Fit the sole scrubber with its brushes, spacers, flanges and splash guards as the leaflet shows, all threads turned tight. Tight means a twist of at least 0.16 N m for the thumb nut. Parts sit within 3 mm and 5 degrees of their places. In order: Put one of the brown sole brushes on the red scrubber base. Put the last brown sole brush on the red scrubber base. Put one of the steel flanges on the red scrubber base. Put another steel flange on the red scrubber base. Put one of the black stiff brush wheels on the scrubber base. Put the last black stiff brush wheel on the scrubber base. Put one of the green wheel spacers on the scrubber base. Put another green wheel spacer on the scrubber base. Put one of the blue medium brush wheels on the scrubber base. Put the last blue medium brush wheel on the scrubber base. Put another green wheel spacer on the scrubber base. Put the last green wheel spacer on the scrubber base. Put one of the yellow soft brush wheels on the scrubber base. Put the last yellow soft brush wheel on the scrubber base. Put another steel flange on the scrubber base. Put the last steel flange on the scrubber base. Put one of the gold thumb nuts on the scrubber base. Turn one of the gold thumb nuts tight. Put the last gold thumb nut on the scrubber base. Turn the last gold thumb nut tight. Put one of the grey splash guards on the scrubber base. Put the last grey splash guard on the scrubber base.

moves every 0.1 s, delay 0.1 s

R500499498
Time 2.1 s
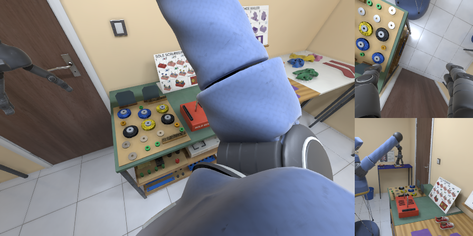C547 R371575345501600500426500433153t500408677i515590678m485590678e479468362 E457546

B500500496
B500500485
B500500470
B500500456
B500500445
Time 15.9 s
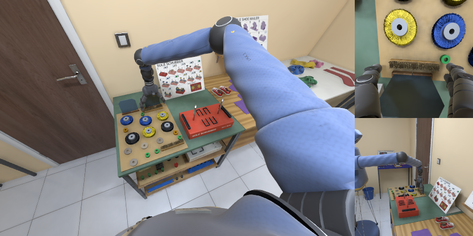C548 R454660429499600500407499463153t500408677i515590678m485590678e546535382 E488547

R497504498500501500500
R498504498
R499504499
R499504499
R499504498
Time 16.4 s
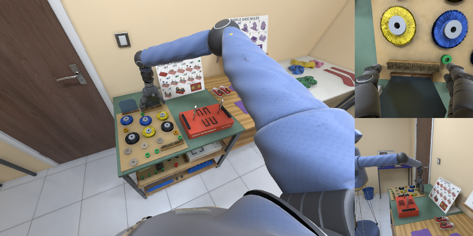C548 R454663430499600500407499464153t500408677i515590678m485590678e546537382 E488547

R499504498
R500504499e495503500
R500504499
R499503499
R499504499
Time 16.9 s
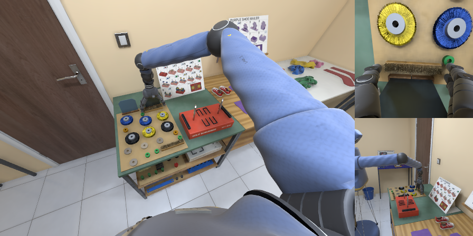C548 R454666429499600500407499464153t500408677i515590678m485590678e545538382 E488547

R500504499
R500502499
hold
R499500499
hold
R499499499
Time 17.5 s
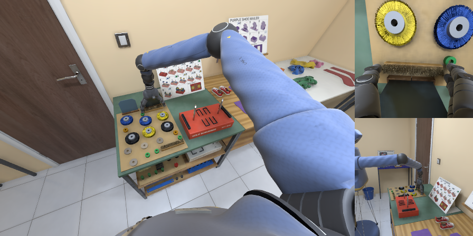C548 R454667429499600499407499464153t500408677i515591678m485590678e545540382 E488547

Ri500499501
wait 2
Ri500498501
R500499499
Rt500502500i500497500m500498500
Rt500510500i500489500m500490500
Rt500512500i500488500m500488500
Rt500511499i500488500m500489499
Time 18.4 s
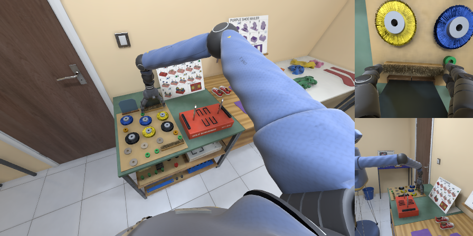C548 R454667429499600499407499464149t500414677i515587678m485584679e545539382 E488547

Rt500498500i500498501m500501500
Rt500506503i500492503m500497502
Rt500515506i500485505m500492504
Rt500521505i500482505m500484504
Ri500482504
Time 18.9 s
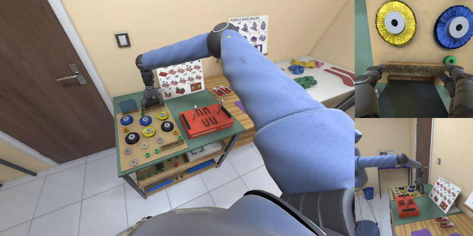C548 R454667430499600500407499464140t500418678i515584678m485577680e545539382 E488547

R499496498t500520503i500478504m500491501
R499489498i500476504m500498499
R499476498t500520502i500475504
R500463498i500472504m500500499
R507455496500501499500
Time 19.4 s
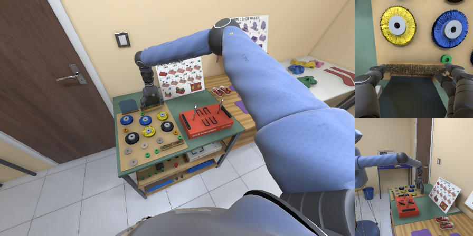C548 R454660429499600500407499464132t500422679i515585677m485567681e546537382 E488547

R516451493500502499500e517472496
R527453490500506500500e530473496
R535458487499510500500e536465492
R540465485498514500500e538468491
R541470485498517500500e540479492
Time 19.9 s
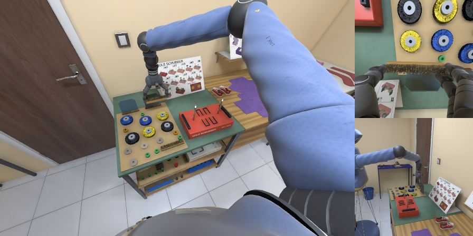C548 R466638425499600500403499474132t500421678i515585677m485567681e559520379 E488547

R540475485497519500500e539482491
R538479486497519500500e535480489
R536481486498519500500e536486490
R536483486498520500500i500471505m500501500e539495491
R537483486498520501500e541499490
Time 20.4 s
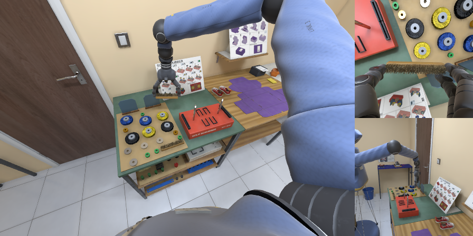C548 R488625417498600498401498512132t500421678i515585677m485567681e585508372 E488547

R537484486498519501500e540494487
R537485486498519501500e537487484
R536484486498519501500e537488483
R537485485498519501500e540497483
R538487485498519501500e542504483
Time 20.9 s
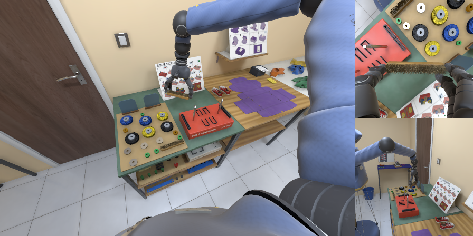C548 R506618410494600497410496543132t500421678i515585677m485567681e603504365 E488547

R538489486498519501500e543506482
R538490486498519501500e542507481
R538492485499519501500i500470505e541508480
R539493484499519501500e543509477
R539497485499519501500
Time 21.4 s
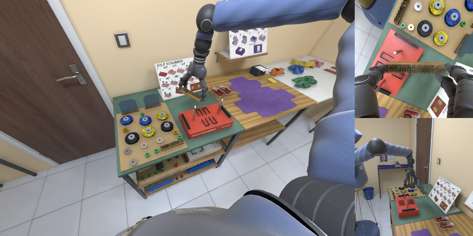C548 R526614403491600497430495572132t500421678i515585677m485567681e625505354 E488547

R540502485499519501500
R541509485499519501500
R542517484499519501500e542523473
R537529485500516501500e535526477
R530539488500512501500e528529483
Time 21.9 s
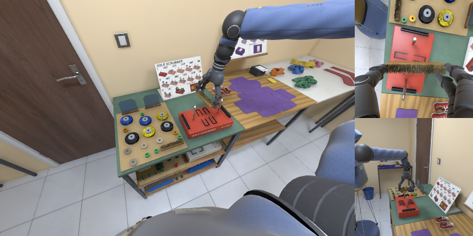C548 R548619396487599500459495591132t500421678i515585677m485567681e648514340 E488547

R519545492500508500500i500469505e518528492
R510545495500505500500t500517502i500471505m500494500e508523499
R503535497e505523502
R501522498e505520501
R500511498t500518503i500470505m500499501
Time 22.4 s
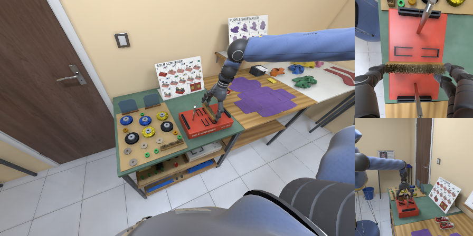C548 R555641393487599501469495595130t500421678i515584677m485563681e656527336 E488547

hold
hold
hold
hold
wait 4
R500500501499501501500
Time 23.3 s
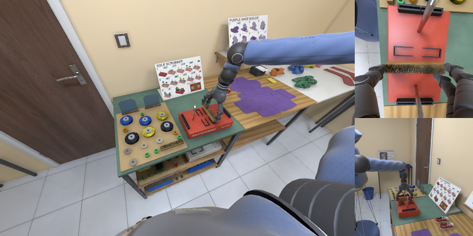C548 R555642393487599502469494595130t500420678i515584677m485562681e656529336 E488547

R503503504499501503500
R504505506499501504500
R505505507499501504500
R504504507499501504500
R504504505499501503500
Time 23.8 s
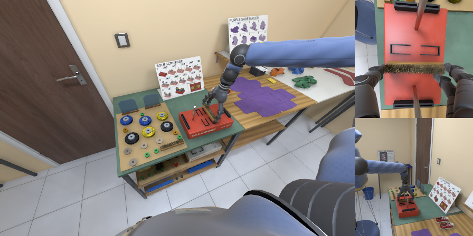C548 R557645396481598500471495596130t500420678i515583677m485562681e658532335 E488547

R502504503499500502500
R499503500
R499503499
R499503499
R500501498
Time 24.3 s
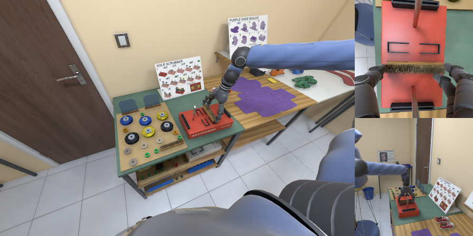C548 R558648397479598498471495596130t500420678i515583677m485562681e659534334 E488547

R500499497
R500498496
R500499496
R500500498499500499500
R499500499497500499500
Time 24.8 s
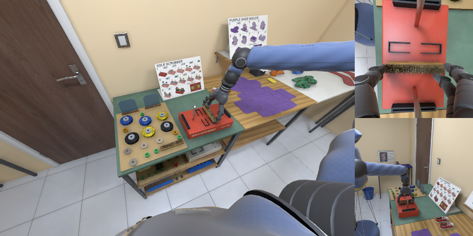C548 R558648396479598498471495596130t500420678i515584677m485563681e660535333 E488547

R498501500496500499500
R499501500496500499500
R501500500498500498500
R502499501
R502498501
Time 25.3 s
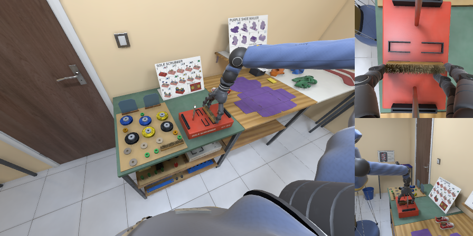C548 R559649396481598493471501596130t500420678i515584677m485563682e657534337 E488547

R502498500501500498500
R498499499503500492500e486491512
R494500498505500486500t500518503m500498500
R492500498505500486500
R494501497504500490500
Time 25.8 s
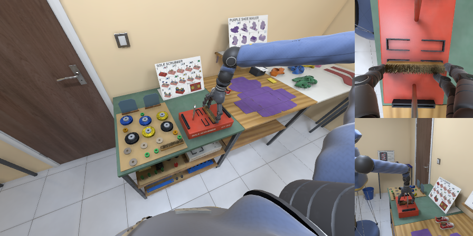C548 R558650397494600498471500596130t500420678i515583678m485562681e652531342 E488547

R497502498
R498502498
hold
R498500498
hold
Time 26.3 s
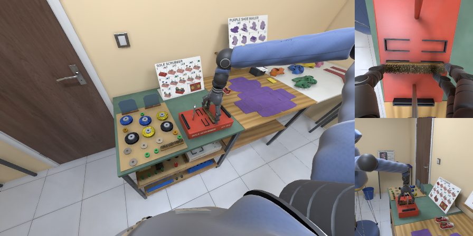C548 R557651397500600501471499596130t500420678i515583678m485561681e647529346 E488547

hold
R498495499
R498490499
R499490499499500503500t500521501i500469503m500497499
R500493498499500507500
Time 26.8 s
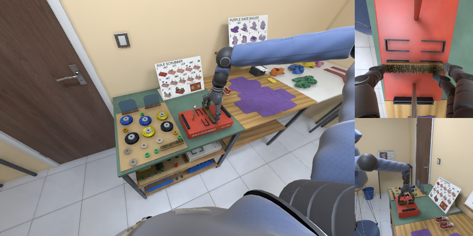C548 R557649396499600500472500596128t500421678i515582678m485560681e648528345 E488547

R501495498499500511500
R502495500499500513500e529513475
R502496501499500512500t500519503i500473504m500501500e524511478
R501497501500500508500t500517503i500475504m500503500
R500498500500500504500t500515502i500477503m500505499
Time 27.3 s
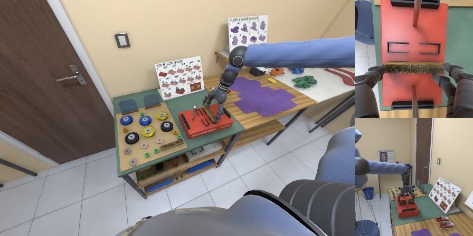C548 R558647397481598498472496596127t500421677i515582677m485559681e657533336 E488547

R499498500t500513502i500478503
Rm500503500
Rt500512502i500479503m500501500
hold
Rt500513502m500499500
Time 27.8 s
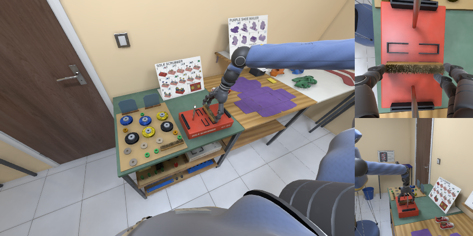C548 R558647397479598498472496596130t500420676i515581677m485563680e659534334 E488547

Rt500515503i500478504m500498501
R499496499
Rt500516503i500477504
R499499498t500517503i500476504m500497500
R500503498t500520503i500474504m500496500
R500504499t500521503i500473504m500495500
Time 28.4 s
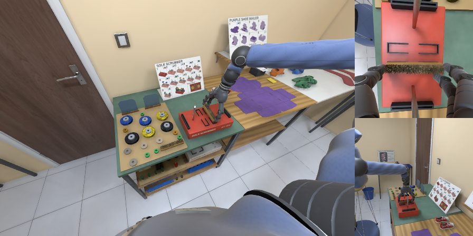C548 R558647397479598499472495596129t500420676i515581677m485562681e659534334 E488547

R500502499t500520503m500498500
R499500497t500519502i500475504m500501500
R500499496t500517502i500476504m500502500
R500498496t500516502i500477504m500503500
R500499497499500500500t500514502i500477504
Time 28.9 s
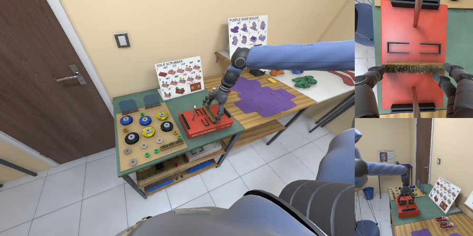C548 R558649396479598498472496596127t500421676i515582677m485560681e660535334 E488547

R499500499498500499500
R499501500497500499500t500513502i500477504
R499501500496500499500
R500501500497500499500
R501500500499500498500
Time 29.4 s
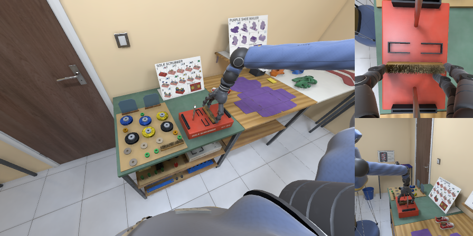C548 R558649396480598494472501596128t500421676i515582677m485561681e657534337 E488547

R502498501
R502498501t500514502i500475504m500499500
R500499500502500495500
R496499498505500488500
R493500498506500486500m500501500e472485523
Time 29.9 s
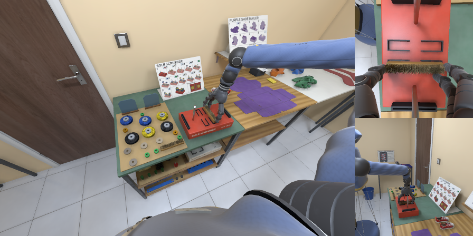C548 R559650397483598494472501596128t500421676i515582677m485561681e656534338 E488547

R493501498504500488500
R496501498502500493500
R497502497i500477503m500501499
R498502498
hold
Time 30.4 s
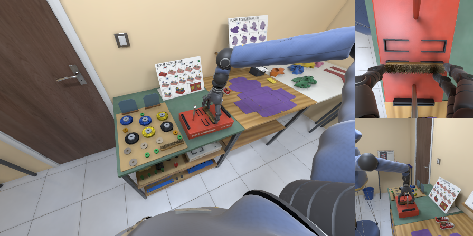C548 R558651397500600500472500596128t500421676i515582677m485561681e647528346 E488547

hold
R499496498t500512502i500479504m500502500
R499491498i500480504
R499491498500500503500t500511502i500481504m500503500
R499493499500500507500
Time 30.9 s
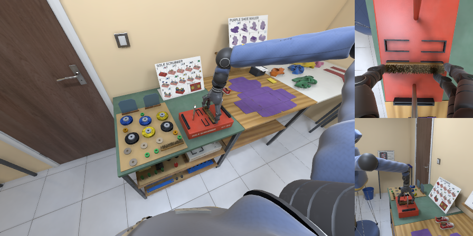C548 R557650396500600500472500596129t500421676i515582677m485562680e646528346 E488547

R501495499499500511500i500479504m500501500
R502495500499500513500t500513502m500498500
R502496501499500512500t500514503i500478504
R501497501500500509500t500515503m500497501
hold
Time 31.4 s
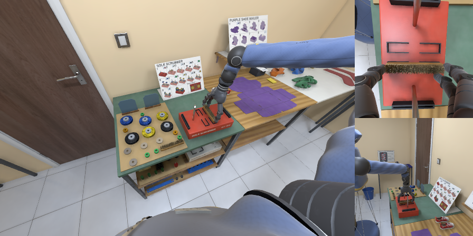C548 R557648397483598499473497596129t500421676i515581677m485563680e657533336 E488547

Rm500499500
Rt500516503i500477504m500499500
Rt500517503i500476504m500498500
hold
Rm500499500
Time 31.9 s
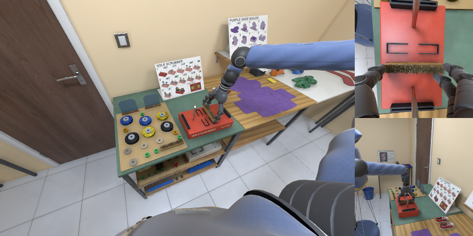C548 R557648397479598499473495596128t500421676i515581677m485561680e659535334 E488547

R500497499
R499495499t500516503i500477504
R499496498
R499499498t500515502i500478504m500501500
R499502499
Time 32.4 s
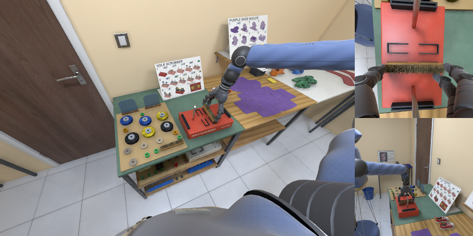C548 R558647397479598499473495596128t500421677i515582677m485561680e660535334 E488547

R499504499
Rt500514502i500477504
R500501497
R501500496
R501499496
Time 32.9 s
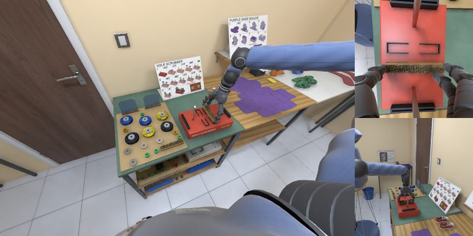C548 R558649397479598499473496596128t500421676i515582677m485561680e659535334 E488547

R500500497499500500500e498498501
R499501499498500499500
R498501500497500499500
R498501500496500499500
R500501500
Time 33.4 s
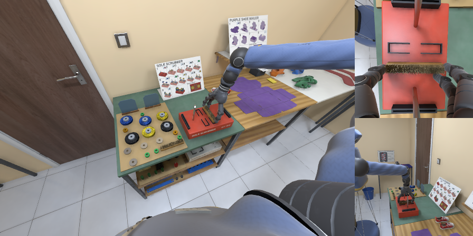C548 R558649396480598494473500596128t500421676i515582677m485561680e658534336 E488547

R501500500500500499500
R502499500501500498500
R502499501
R500499500502500495500
R497500498504500489500
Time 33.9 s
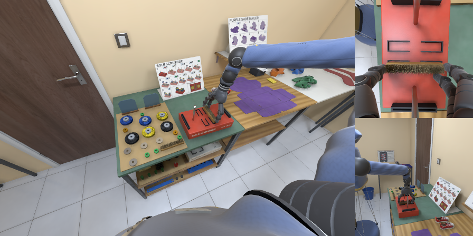C548 R559650397482598494473501596128t500421676i515582677m485561680e656533337 E488547

R494500498506500486500
R493500498505500488500
R495501498503500492500
R497502498
R498502498
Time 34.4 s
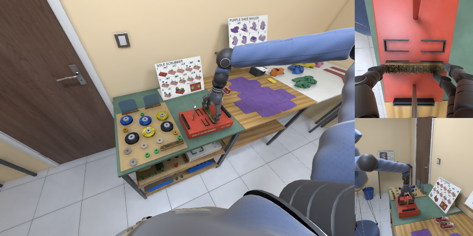C548 R557651397500600500473500596128t500421676i515582677m485561680e647529346 E488547

hold
hold
R499497498
R499492498500500501500
R499491498500500504500e510500491
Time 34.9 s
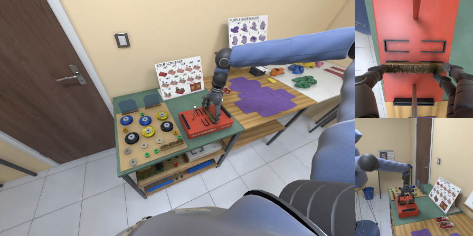C548 R557650396500600500473500596128t500421676i515582677m485561680e646529346 E488547

R500492499500500507500
R501494499499500511500
R502495499499500513500
R502496500499500512500
R502497502500500509500
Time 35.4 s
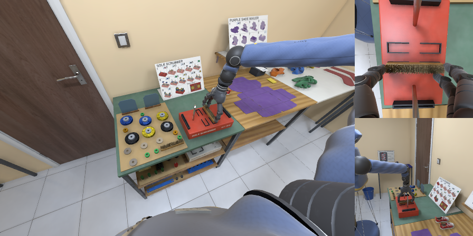C548 R557648396484599499473497596128t500421676i515582677m485562680e655532338 E488547

hold
hold
hold
hold
hold
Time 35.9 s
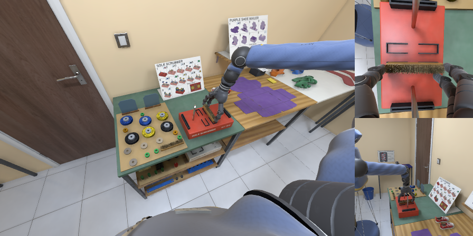C548 R558647397479598499473495596128t500421676i515582677m485562680e659534334 E488547

R500496498
R499495498
R499498498
R499502499
R499503499
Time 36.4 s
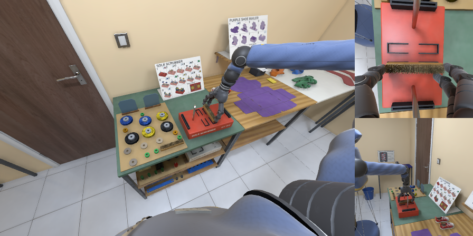C548 R558647397479598499473495596128t500421676i515582677m485562680e660534334 E488547

R499503499
R500502498
R500500496
R500499496
R500499496500500500500
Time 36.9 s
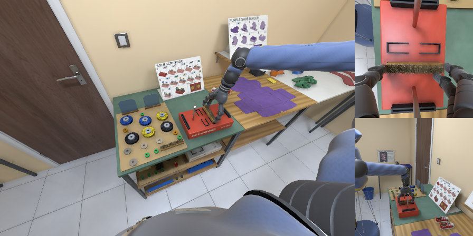C548 R558649396479598499473495596128t500421676i515582677m485562680e660535334 E488547

R500500498498500500500
R499501499497500499500
R499501500496500498500
R499501500496500498500t500515503m500499500e491495509
R500501500
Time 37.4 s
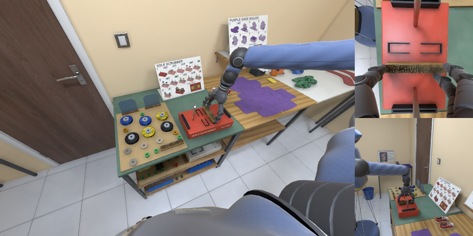C548 R558649396480598494473500596128t500421676i515582677m485562680e658535336 E488547

R502499500500500499500
R503499500501500499500
R502499501501500497500
R498499499503500492500
R494499498505500486500
